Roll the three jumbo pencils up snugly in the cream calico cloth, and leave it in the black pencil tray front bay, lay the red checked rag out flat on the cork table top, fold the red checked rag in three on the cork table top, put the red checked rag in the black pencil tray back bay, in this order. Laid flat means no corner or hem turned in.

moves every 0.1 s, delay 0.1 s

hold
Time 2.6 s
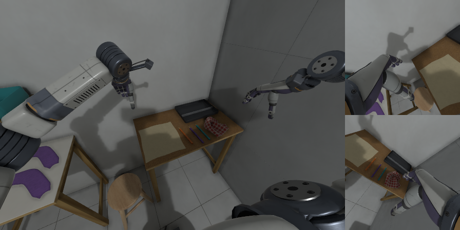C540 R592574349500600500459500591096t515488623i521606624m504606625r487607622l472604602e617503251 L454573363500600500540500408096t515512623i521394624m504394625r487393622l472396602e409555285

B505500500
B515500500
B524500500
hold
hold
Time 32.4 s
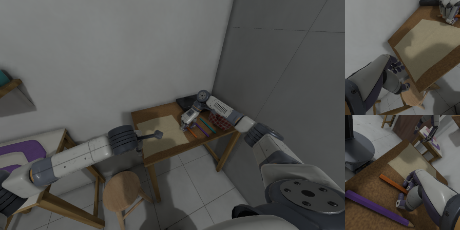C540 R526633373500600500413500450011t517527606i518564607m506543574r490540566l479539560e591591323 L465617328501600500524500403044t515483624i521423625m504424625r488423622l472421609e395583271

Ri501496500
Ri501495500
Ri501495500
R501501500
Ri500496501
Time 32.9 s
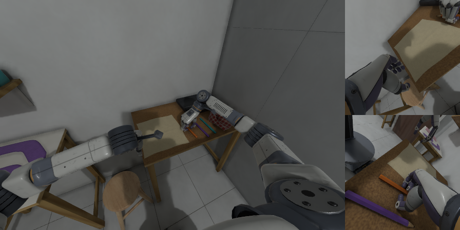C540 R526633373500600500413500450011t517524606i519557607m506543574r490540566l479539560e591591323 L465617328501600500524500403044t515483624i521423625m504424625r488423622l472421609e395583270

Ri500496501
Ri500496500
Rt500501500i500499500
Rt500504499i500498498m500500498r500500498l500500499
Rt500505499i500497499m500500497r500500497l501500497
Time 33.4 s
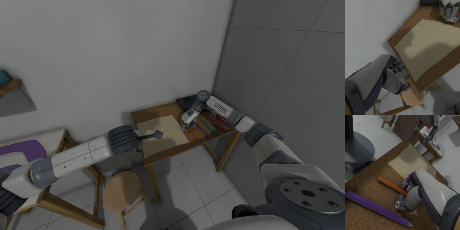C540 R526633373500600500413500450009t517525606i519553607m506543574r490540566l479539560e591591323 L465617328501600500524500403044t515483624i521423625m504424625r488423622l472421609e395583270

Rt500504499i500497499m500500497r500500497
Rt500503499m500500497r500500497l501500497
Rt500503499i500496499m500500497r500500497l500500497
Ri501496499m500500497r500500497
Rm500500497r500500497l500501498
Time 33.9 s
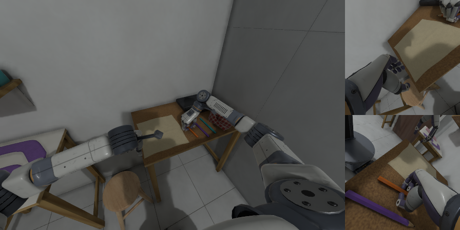C540 R526633373500600500413500450004t517529606i519552607m506543569r490540561l479539555e591591323 L465617328501600500524500403044t515483624i521423625m504424625r488423622l472421609e395583270

Rm500500497r500501498l500501498
hold
Rm500501498r500501499l500501499
R500500500
Rr500501499l500501499
R502500499
R505500499
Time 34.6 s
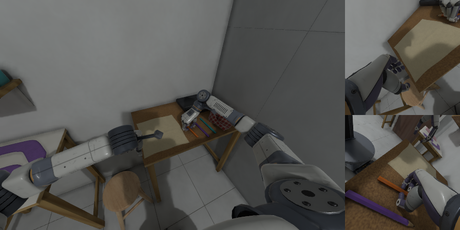C540 R526633373500600500413500450004t517530606i520552608m506544565r490541558l478541552e591591323 L465617328501600500524500403044t515483624i521423625m504424625r488423622l472421609e395583270

R509499498500501500500
R513499497
R516500496500502499500
R513501497
R508501498500501500500
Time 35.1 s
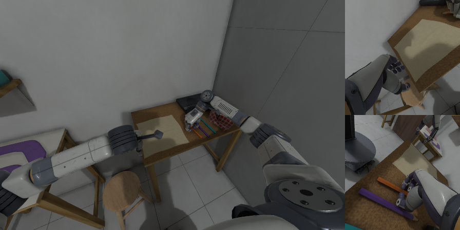C540 R532633372501600500412501452003t517530606i520552608m506544565r490542558l478541552e595590321 L465617328501600500524500403044t515483624i521423625m504424625r488423622l472421609e395583270

R504501499
hold
hold
hold
R500500501500500499500t500501500i500498499
R500500501501500498500t501500500i500499500
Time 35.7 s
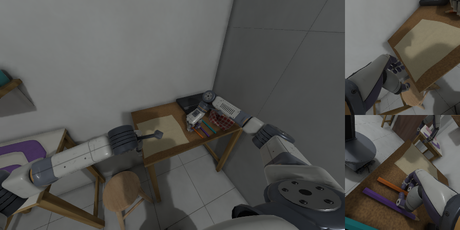C540 R534633372500600500412500452003t517530606i520552608m506544565r490542558l478541552e597590320 L465617328501600500524500403044t515483624i521423625m504424625r488423622l472421609e395583270

R500500500502500497500t500498500i500502500
R499499500503500496500t500495501i500504500
R499499501503500495500t498490501i498517500m500500502r500500502l500500502
R499498501503500495500t496483507i497525500m500499505r500500503l501498503
R499498500503500495500t498489502i497520499m500499507r500500504l501498503
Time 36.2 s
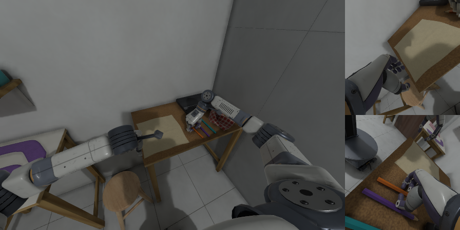C540 R534632372506600504412507453012t517525607i519558608m506544565r490542558l478541552e597589320 L465617328500600500524500403044t515483624i521423625m504424625r488423622l472421609e395583270

R500498500503500495500t500497498i498510499m500500506r500500504l500499502
R500499500503500494500m500500504l500500502
R500499500502500494500l500500502
R500498501502500495500m500500501r500500502
R501498502503500495500l500500502
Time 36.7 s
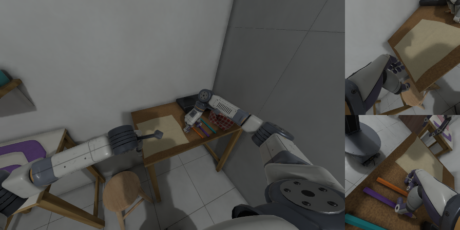C540 R534632372516598508414518453029t516516607i516578607m506543573r490541563l478539557e596588321 L465617328500600500524500403044t515483624i521423625m504424625r488423622l472421609e395583270

R505499502502500496500
R509500503501500497500r500499501l500500502
R514500506
R517500507
R518499507
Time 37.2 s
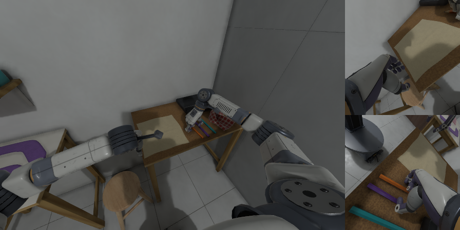C540 R537631374522597511415525454029t516516607i516578607m506544574r490541566l478539559e596587321 L465617328501600500524500403044t515483624i521423625m504424625r488423622l472421609e395583270

R518500507
R518500508
R518500508
R518499508
R517500508
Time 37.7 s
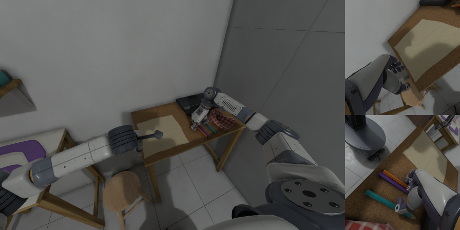C540 R547631378522597511415524454029t516516607i516578607m506544574r490540566l478539559e599585320 L465617328501600500524500403044t515483624i521423625m504424625r488423622l472421609e395583270

R515501508500500502500
R513502506499500504500
R509503504496500507500
R506503503495500509500
R503504502494500510500
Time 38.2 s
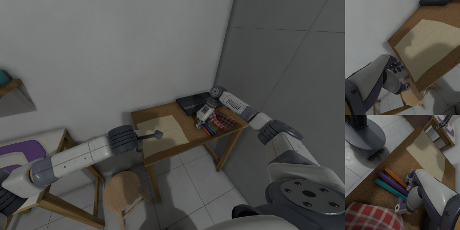C540 R554632381516598509413519453029t516516607i516578607m506544574r490540566l478539559e600585320 L465617328501600500524500403044t515483624i521423625m504424625r488423622l472421609e395583270

R503504501494500510500
R502504501495500508500
R502503501497500506500
hold
Ri500500501
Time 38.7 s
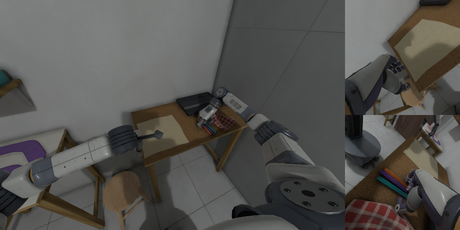C540 R554633381501600500412501452029t516516607i516578607m506544574r490540566l478539559e598587320 L465617328501600500524500403044t515483624i521423625m504424625r488423622l472421609e395583270

Rt500499500
hold
hold
Rt501505500i501495501
Ri501495500
hold
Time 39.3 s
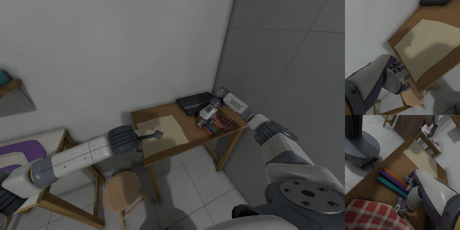C540 R554633382500600500412500453029t516517607i516577608m506544574r490540566l478539559e598587321 L465617328501600500524500403044t515483624i521423625m504424625r488423622l472421609e395583270

Rt500503500i500495500
R500501500
Ri500498501
Rt500499499i500499499
Rt501503499i501495499m500500497r500500497l501500498
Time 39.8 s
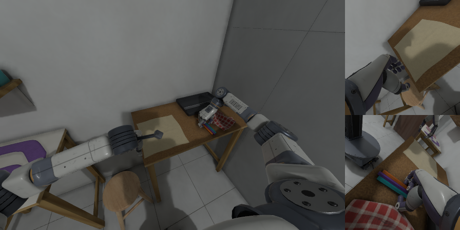C540 R554633381500600500412500452021t516522607i517571608m506544574r490540566l478539559e598587321 L465617328501600500524500403044t515483624i521423625m504424625r488423622l472421609e395583270

hold
R500501500t500503499m500500497r500500497l501500497
Rt500503499i500496499m500500497r500500497
Rt500504499m500500497l500500498
Rm500500497r500500497l500500498
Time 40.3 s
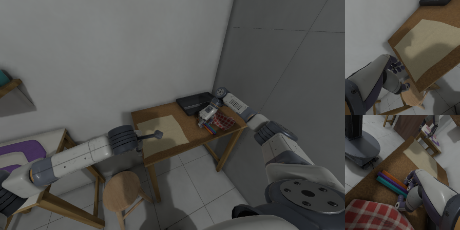C540 R554633381500600500412500453019t517522606i517569607m506544570r491540562l479539556e598587320 L465617328501600500524500403044t515483624i521423625m504424625r488423622l472421609e395583270

Rm500500497l500500498
Rt500503499i500496499m500500497r499501498l500501498
Rt500503500i500497500m500501498r499501498l500501498
hold
Rt500503500i500497500r500501499l500501499
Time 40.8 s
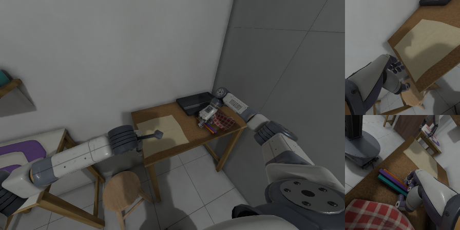C540 R554633381500600500412500452016t517525606i517566607m506544565r490541559l478540553e598587320 L465617328501600500524500403044t515483624i521423625m504424625r488423622l472421609e395583270

Rt500504499i500496499
Rr500501499
hold
R500499500
R500498500
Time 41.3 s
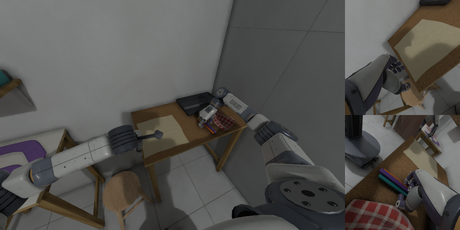C540 R554633381500600500412500452014t517526606i518565607m506545565r490542557l478541552e598587320 L465617328501600500524500403044t515483624i521423625m504424625r488423622l472421609e395583270

R500495500
R500492500
R500491500t500503499
hold
R500498500
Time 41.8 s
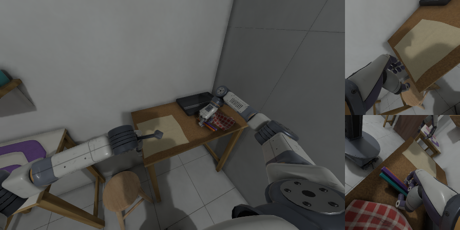C540 R554631381500600500412500452014t517527606i518565607m506545565r490542557l478541552e598586320 L465617328501600500524500403044t515483624i521423625m504424625r488423622l472421609e395583270

hold
R500500500
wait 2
R500499500
R500497500
hold
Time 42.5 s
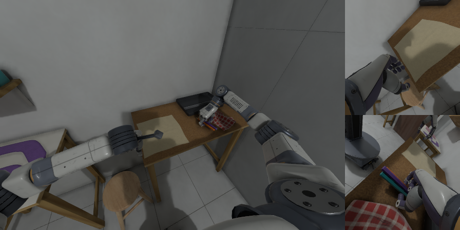C540 R554630381500600500412500452013t517527607i518565607m506545565r490542557l478541552e598586320 L465617328501600500524500403044t515483624i521423625m504424625r488423622l472421609e395583270

hold
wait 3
Ri501497499
hold
hold
hold
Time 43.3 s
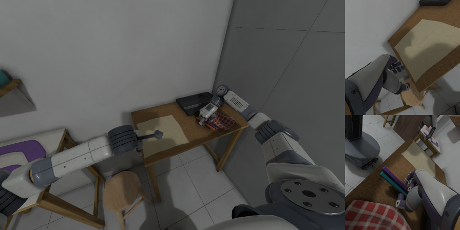C540 R554630381500600500412500452013t518527607i518565607m506545565r490542557l478541552e598586321 L465617328501600500524500403044t515483624i521423625m504424625r488423622l472421609e395583270

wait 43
Ri500497499
hold
hold
hold
hold
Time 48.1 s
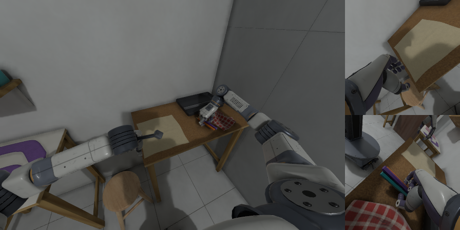C540 R554630381500600500412500452013t518527607i518565607m506545565r490542557l478541552e598586321 L465617328501600500524500403044t515483624i521423625m504424625r488423622l472421609e395583270

hold
Rt499502498
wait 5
Rt499502499
hold
hold
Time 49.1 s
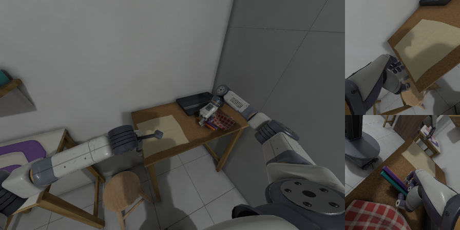C540 R554630381500600500412500452013t518527606i518565607m506545565r490542557l478541552e598586321 L465617328501600500524500403044t515483624i521423625m504424625r488423622l472421609e395583270

hold
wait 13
Ri500496499
hold
hold
hold
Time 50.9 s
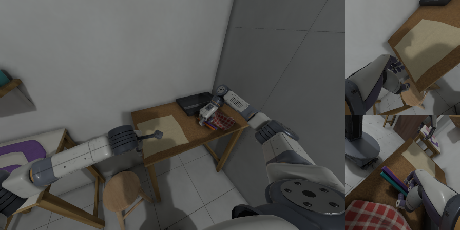C540 R554630381500600500412500452013t517527607i517565608m506545565r490542557l478541552e598586321 L465617328501600500524500403044t515483624i521423625m504424625r488423622l472421609e395583270

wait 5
Ri501496498
hold
hold
hold
hold
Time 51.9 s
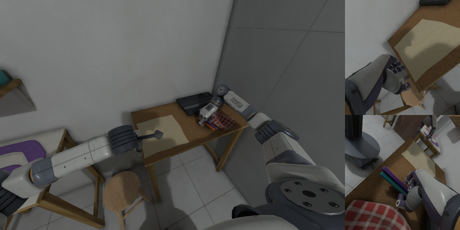C540 R554630381500600500412500452013t517527607i518565607m506545564r490542557l478541552e598586321 L465617328501600500524500403044t515483624i521423625m504424625r488423622l472421609e395583270

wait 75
Rt499502499
hold
hold
hold
hold
hold
hold
hold
hold
hold
hold
Rt499502498
hold
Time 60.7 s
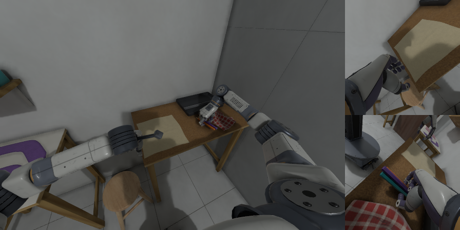C540 R554630381500600500412500452013t517527607i518565607m506545564r490542557l478541552e598586321 L465617328501600500524500403044t515483624i521423625m504424625r488423622l472421609e395583270

R500499500501500500500
R500499500503500501500
R500498500505500502500
R501498499507500503500
R500498499508500504500
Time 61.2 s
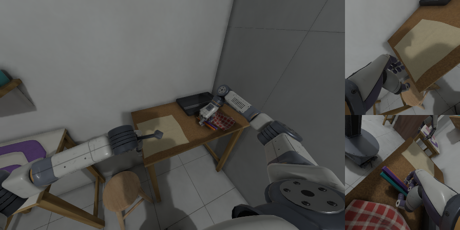C540 R554629382499600505412501453013t517527607i518565607m506545564r490542557l478541552e600586319 L465617328501600500524500403044t515483624i521423625m504424625r488423622l472421609e395583270

R500498500509500504500
R500497500508500504500
R500497500507500503500
R500499500504500502500
R500500500
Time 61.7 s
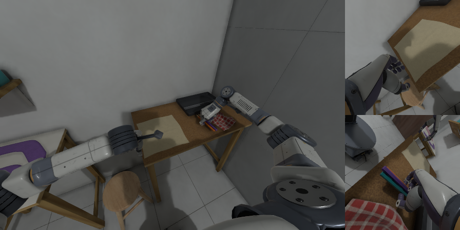C540 R554628382493598518412502453013t517527607i518565607m506545564r490542557l478541552e606585314 L465617328501600500524500403044t515483624i521423625m504424625r488423622l472421609e395583270

hold
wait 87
Rt499501499
hold
hold
Rt499502499
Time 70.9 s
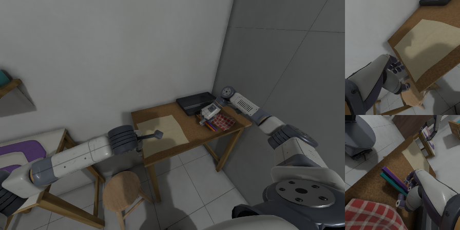C540 R554628382492598519412502453013t517527607i518564607m506545564r490542557l478541552e607585314 L465617328501600500524500403044t515483624i521423625m504424625r488423622l472421609e395583270

hold
hold
hold
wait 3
R496497498t499502498
R491494496
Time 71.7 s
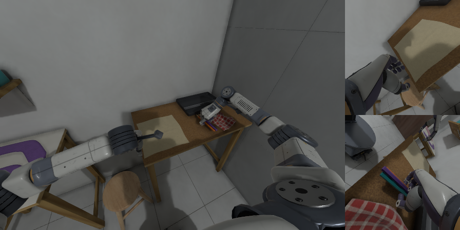C540 R554628382492598519412502453013t517527607i518564607m506545564r490542557l478541552e607585314 L465617328501600500524500403044t515483624i521423625m504424625r488423622l472421609e395583270

R484491493500501500500
R479489491500504500500
R476491490500508500500
R476494490500512500500
R476497489500516501500
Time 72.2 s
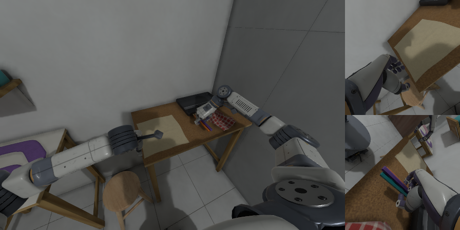C540 R545623378494598519409502459013t517527607i518564607m506545564r490542557l478541552e608585313 L465617328501600500524500403044t515483624i521423625m504424625r488423622l472421609e395583270

R477499489500519501500
R477500490500520501500
R477500490500520500500
R477501490500520500500
R477500491500520500500
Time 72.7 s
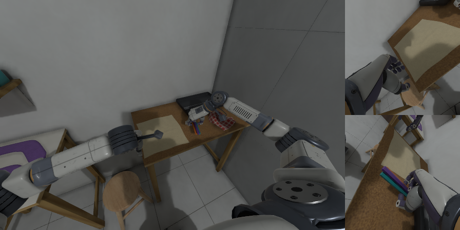C540 R533623373501598520400502492013t517527607i518564607m506545564r490542557l478541552e611585310 L465617328501600500524500403044t515483624i521423625m504424625r488423622l472421609e395583270

R477500491500519501500
R476500491500520501500
R477501490500520500500
R477500490500520500500
R477500490500520500500
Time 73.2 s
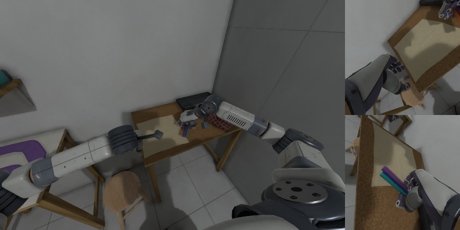C540 R521623368507598519404502526013t517527607i518564607m506545564r490542557l478541552e610587310 L465617328500600500524500403044t515483624i521423625m504424625r488423622l472421609e395583270

R477500491500520500500
R477500491500520500500
R476500490500520500500
R477500491500520500500
R477500491500520500500e472515512
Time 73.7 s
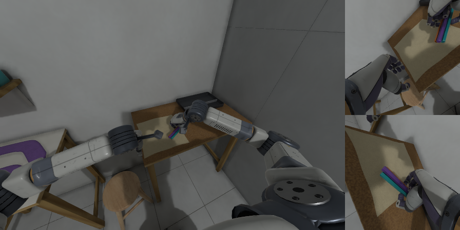C540 R510623363513598515418502558013t517527607i518564607m506545564r490542557l478541552e600594315 L465617328500600500524500403044t515483624i521423625m504424625r488423622l472421609e395583270

R477500491500520500500
R477500491500519500500
R477501490500519500500
R477501491500519500500
R478504491500517500500
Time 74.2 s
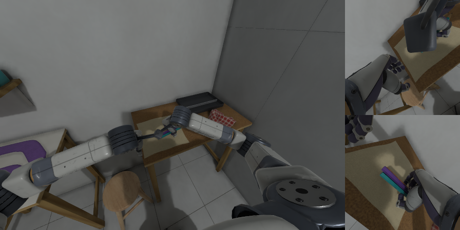C540 R499624358517598510443502582013t517527607i518564607m506545564r490542557l478541552e584602320 L465617328500600500524500403044t515483624i521423625m504424625r488423622l472421609e395583270

R480508492500514499500
R484513493500509499500
R487516494
R492516497
R496513498
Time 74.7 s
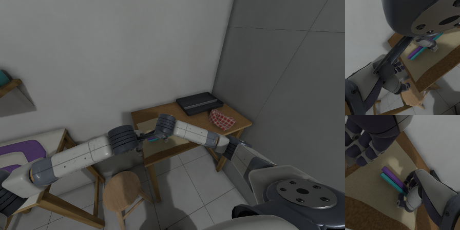C540 R490629354520598507458502591013t517527607i518564607m506545564r490542557l478541552e570608321 L465617328500600500524500403044t515483624i521423625m504424625r488423622l472421609e395583270

R499508499
R500505499
R500503500
hold
hold
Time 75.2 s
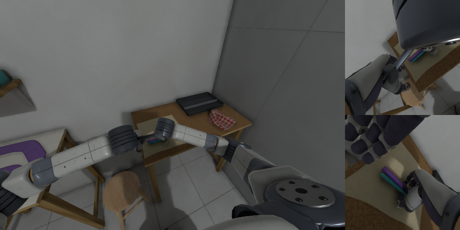C540 R490633354520598507458502591013t517527607i518564607m506545564r490542557l478541552e569610320 L465617328501600500524500403044t515483624i521423625m504424625r488423622l472421609e395583270

Rt500504498i500496499
hold
hold
Rt500504498i501495498
hold
